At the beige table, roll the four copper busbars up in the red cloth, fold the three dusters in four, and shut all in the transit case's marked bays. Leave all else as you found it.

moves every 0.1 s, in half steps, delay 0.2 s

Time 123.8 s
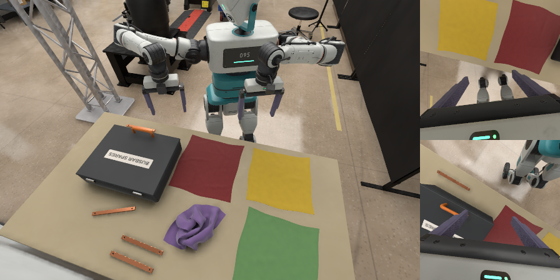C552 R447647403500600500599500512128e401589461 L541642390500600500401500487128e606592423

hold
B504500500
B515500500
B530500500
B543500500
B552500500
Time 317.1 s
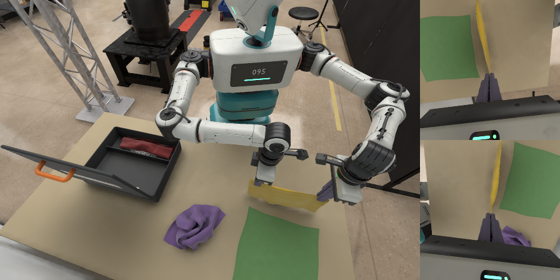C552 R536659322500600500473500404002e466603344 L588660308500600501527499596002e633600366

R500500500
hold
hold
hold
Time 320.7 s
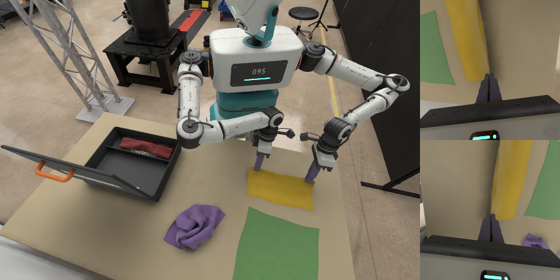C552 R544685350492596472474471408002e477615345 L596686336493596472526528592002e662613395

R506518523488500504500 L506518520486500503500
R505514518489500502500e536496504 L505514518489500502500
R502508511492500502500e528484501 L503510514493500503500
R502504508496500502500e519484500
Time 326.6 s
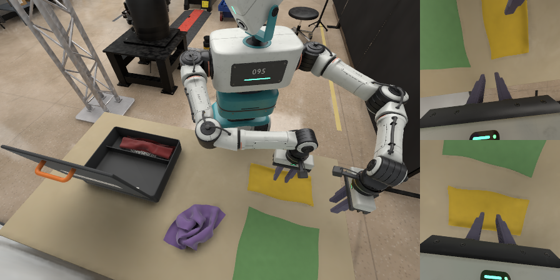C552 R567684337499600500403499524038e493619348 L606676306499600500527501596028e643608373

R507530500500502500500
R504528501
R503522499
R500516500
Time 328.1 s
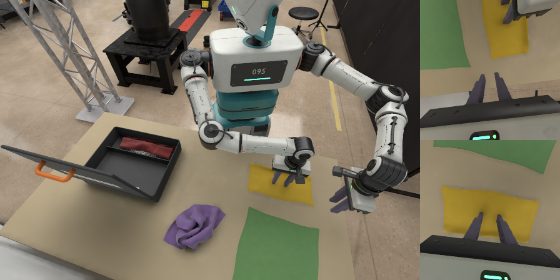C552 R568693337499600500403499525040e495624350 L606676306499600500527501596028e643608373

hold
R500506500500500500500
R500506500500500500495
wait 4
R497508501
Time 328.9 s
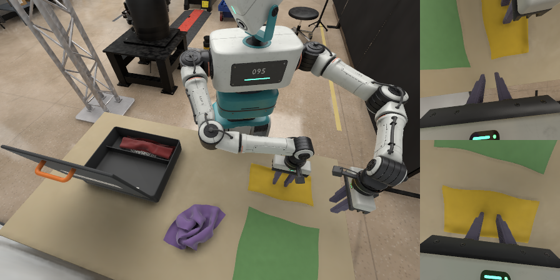C552 R569693337500600500403500525035e495624350 L606676307499600500527501596028e643608373

R497508501500500500496
hold
R499506502502500501496
hold
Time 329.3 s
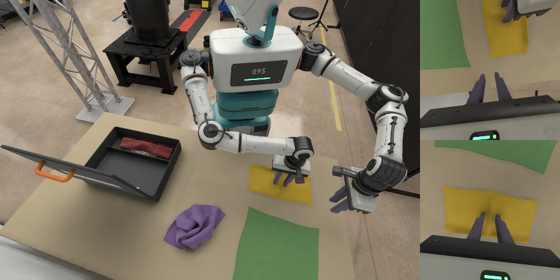C552 R569693337500600500403500525031e494624349 L606676307499600500527501596028e643608373

R500508500500500500496
hold
R497506501500500500495
hold
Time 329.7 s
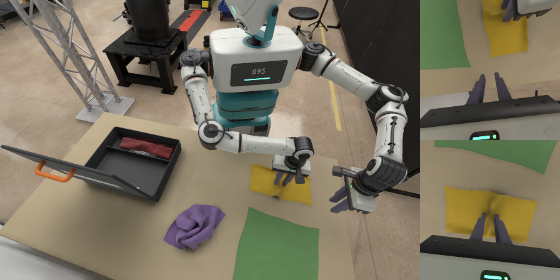C552 R569693337500600500403500525024e495624350 L606676306499600500527501596028e643608373

R497506501502500501496
R497508501
R500508500500500500496
hold
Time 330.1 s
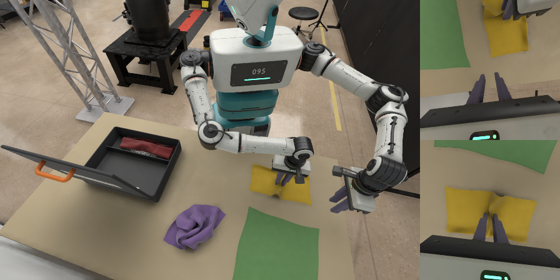C552 R569693337500600500403500525016e494624349 L606676306499600500527501596028e643608373

R497506501500500500496
hold
R500508500501500503495
hold
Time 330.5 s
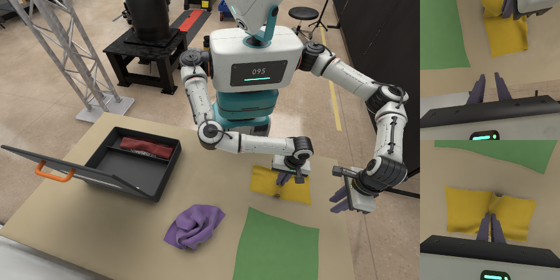C552 R569693337500600500403501525007e494624349 L606676306499600500527501596028e643608373

R500506500500500500500
hold
R499508502
hold
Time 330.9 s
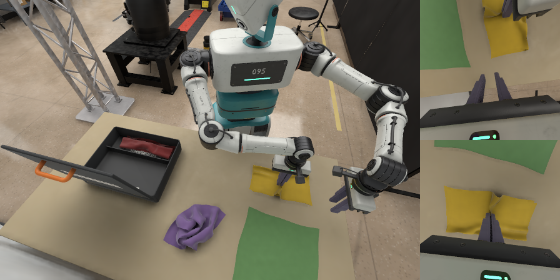C552 R569693337500600500403500524002e495624350 L606676306499600500527501596028e643608373

hold
R500502500
R500504500
R500502500
R499496502
R500490500
R498486499
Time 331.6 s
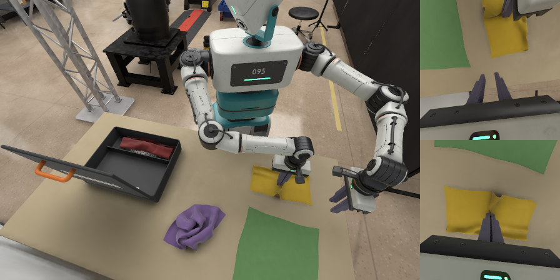C552 R569693337500600500403500525002e495624350 L606676306499600500527501596028e643608373

R500484500
R500484500
R500484500
R500484500
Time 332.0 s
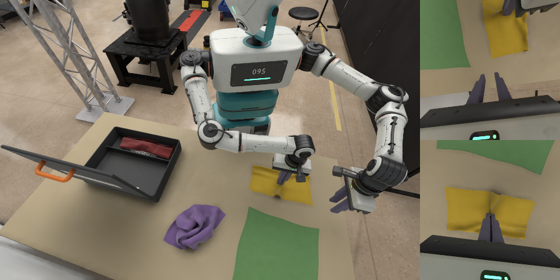C552 R568691337500600500403500525002e494623349 L606676306499600500527501596028e643608373

R500484500502500501500
R500486500
R500488500
R500490500
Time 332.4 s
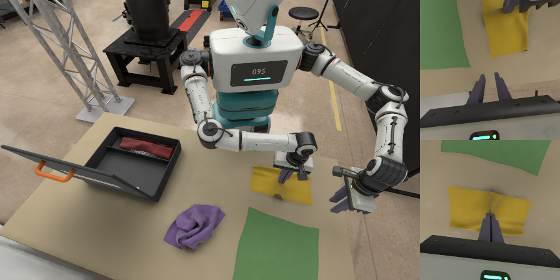C552 R568687337500600500403500525002e494621349 L606676306499600500527501596028e643608373

R500494500
R500496500
hold
hold
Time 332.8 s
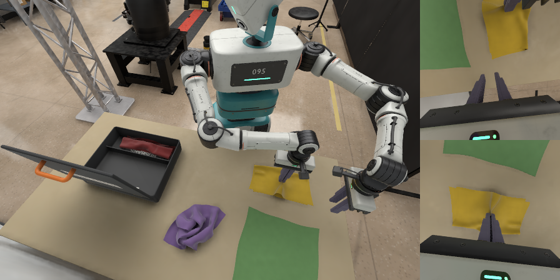C552 R568685337499600500403499525002e495620348 L606676306499600500527501596028e643608373

hold
R500502500
R500504500
R500508500
R500510500
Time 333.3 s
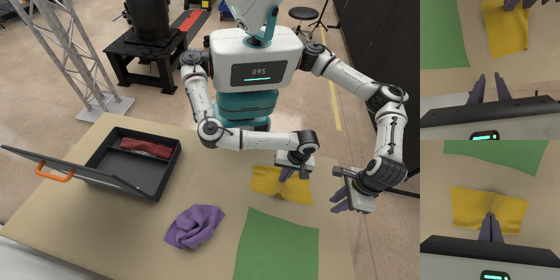C552 R568685337499600500403499525002e495620348 L606676306499600500527501596028e643608373

R500512500
R500516500
R500516500499500497500
R500516500
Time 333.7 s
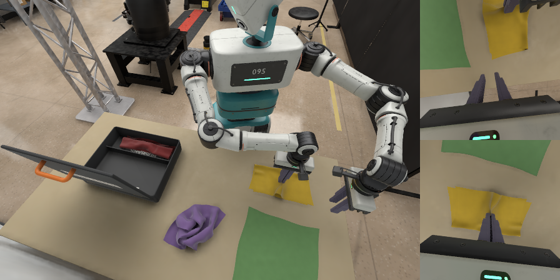C552 R568687337499600500403499525002e495621349 L606676306499600500527501596028e643608373

R498516499
R500516500
R500514500
R500510500
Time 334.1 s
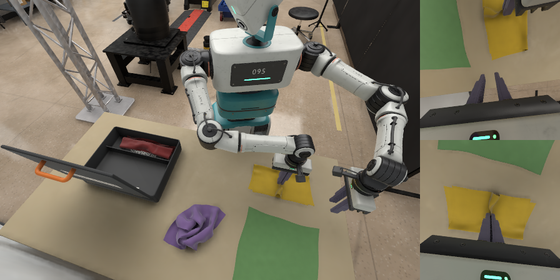C552 R568691337501600500403500525002e494623349 L606676306499600500527501596028e643608373

R500506500
R500504500
hold
hold
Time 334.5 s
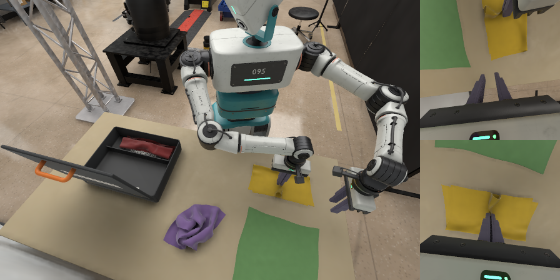C552 R568693337501600500403501525002e494624349 L606676306499600500527501596028e643608373

hold
R500502500
hold
R500502500
hold
R500502500500500500510
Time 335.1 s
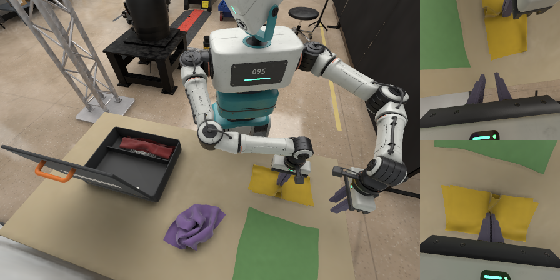C552 R568693337501600500403501525002e494624349 L606676306499600500527501596028e643608373

R500502500500500500507
hold
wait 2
R500500500
hold
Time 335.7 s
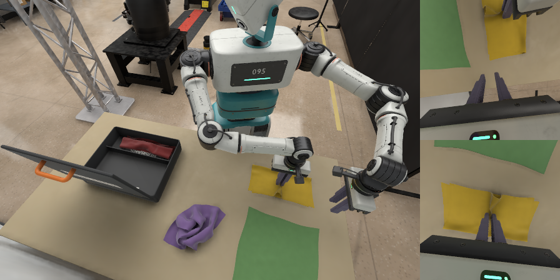C552 R568693337501600500403501525008e494624349 L606676306499600500527501596028e643608373

hold
hold
hold
hold
hold
hold
hold
hold
hold
hold
hold
hold
hold
hold
hold
hold
hold
hold
hold
hold
hold
hold
hold
hold
hold
hold
hold
hold
hold
hold
hold
hold
hold
hold
hold
hold
hold
hold
hold
hold
hold
hold
hold
R500500500500500500506
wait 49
R500500500500500500506
hold
hold
hold
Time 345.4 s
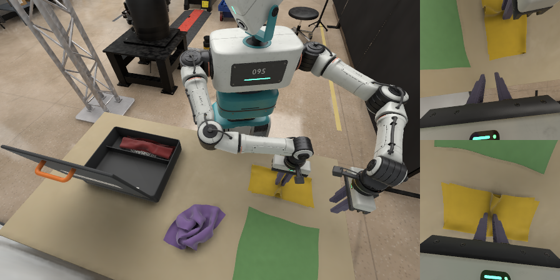C552 R568693337501600500403501525014e494624349 L606676306499600500527501596028e643608373

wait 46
R500500500500500500506
hold
hold
hold
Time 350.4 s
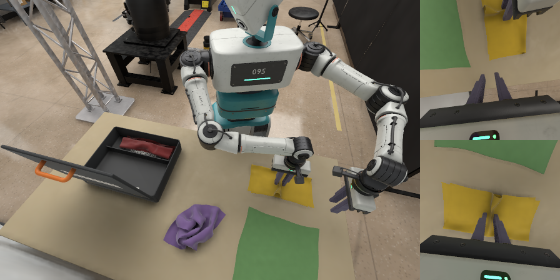C552 R568693337501600500403501525020e494624349 L606676306499600500527501596028e643608373

R500500500500500500506
R500502500
hold
R500504500
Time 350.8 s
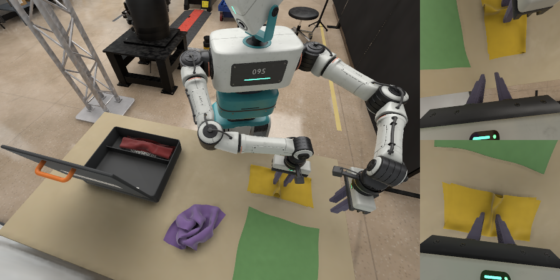C552 R569693337501600500403501525032e494624349 L606676306499600500527501596028e643608373

R500504500500500500505
hold
R498502499500500500505
R498504499
hold
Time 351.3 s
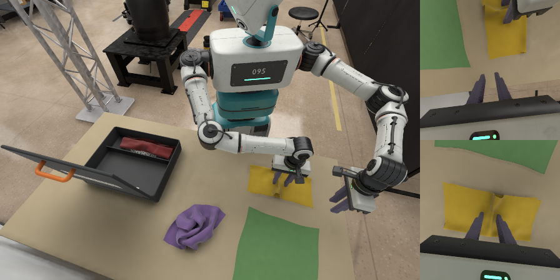C552 R569693337501600500403501525037e494624349 L606676306499600500527501596028e643608373

hold
R500498500
R499496502
R499488502
R499480502499500502505
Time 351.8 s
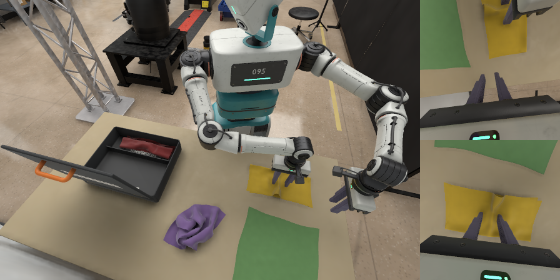C552 R569693337501600500403501525042e494624349 L606676306499600500527501596028e643608373

R501478503
R503482507502500501516
R502488516
R504492524500500500515
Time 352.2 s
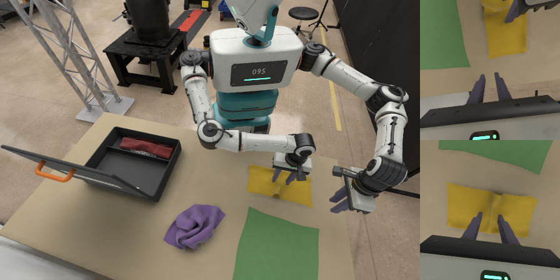C552 R568689338500600500403500525056e494622349 L606676306499600500527501596028e643608373

R504496531
R504498534500500500512
R505502532
R506504528500500500508
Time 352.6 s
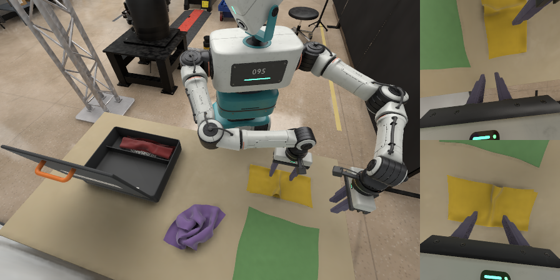C552 R569687342500600500403500525073e494622349 L606676306499600500527501596028e643608373

R505508522
R503510517502500501503
R501508513
R500506507
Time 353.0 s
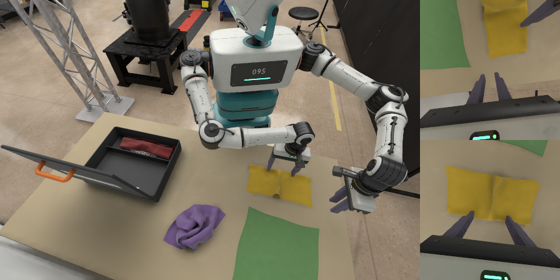C552 R570689349500600500403500525096e495623349 L606676306499600500527501596028e643608373

R501502503
hold
hold
hold
R500504500
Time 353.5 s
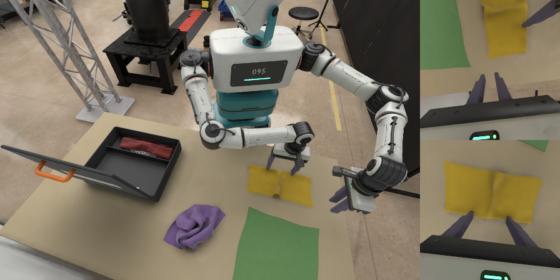C552 R571690350499600500403499525096e496624350 L606676306499600500527501596028e643608373

R500506500
R500510500498498499500
R502514501
R502512501
R502508501
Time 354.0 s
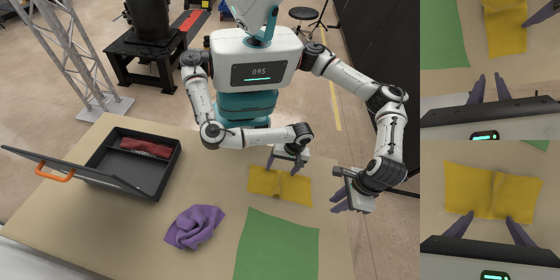C552 R571691350500600500403500524096e496624350 L606676306499600500527501596028e643608373

R500504500
hold
hold
R500502500
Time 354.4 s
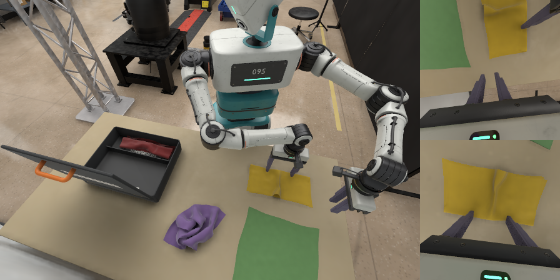C552 R571693350500600500403500524096e496625350 L606676306499600500527501596028e643608373

hold
R500502500
R500502500
R500504500
hold
R500504500
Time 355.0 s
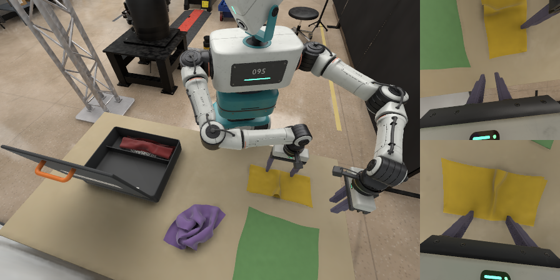C552 R571693350500600500403500524096e496625350 L606676306499600500527501596028e643608373

hold
R500504500501500498492
hold
hold
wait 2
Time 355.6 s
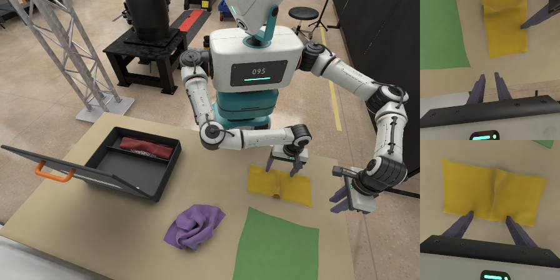C552 R571693350500600500403500524096e495626350 L606676306499600500527501596028e643608373

hold
R500504500500500500492
hold
hold
